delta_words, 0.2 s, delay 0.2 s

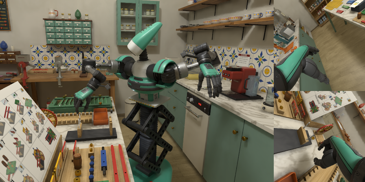R -309 396 1043, -21 98 4, -61 -10 -78, 17, tips 15 24 124, 16 70 125, 6 43 73, -10 40 66, -22 39 59. L 330 236 903, -1 100 -1, -19 1 98, 96, tips 15 12 123, 21 -106 124, 4 -106 125, -13 -107 122, -28 -104 102. Base. Camera 1366, 0 25 97, 100 -2 0

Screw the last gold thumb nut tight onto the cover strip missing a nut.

R left 25 down 15 near 35 tipaway 2 ccw 17 tipleft 5 close 1t500499500i499500500m500500501r500500500l500500500 L right 0 B500500500
